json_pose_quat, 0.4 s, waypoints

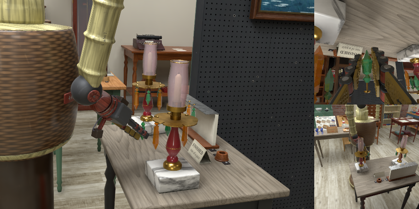R 354 177 129, 33 71 -62, -91 42 -1, 19. Base. Camera 683 -865 524, -25 93 -26, 96 27 6
{"arm": {"position": [0.354, 0.177, 0.129], "rotation": [0.369, -0.487, 0.756, 0.232], "gripper": 0.019}, "base": [0.000, 0.000, 0.000]}

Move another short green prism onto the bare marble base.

{"arm": {"position": [0.381, 0.083, 0.146], "rotation": [0.376, -0.458, 0.776, 0.217], "gripper": 0.015}}
